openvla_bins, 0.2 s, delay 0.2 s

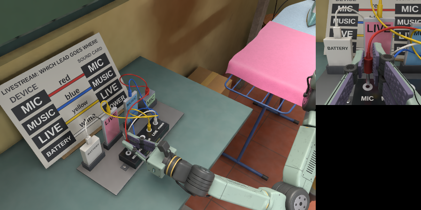R -88 117 885, -83 -39 39, 55 -59 59, 13. Base. Camera 810, 1 -71 -71

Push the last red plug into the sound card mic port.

128 131 130 128 127 129 0 128 128 128
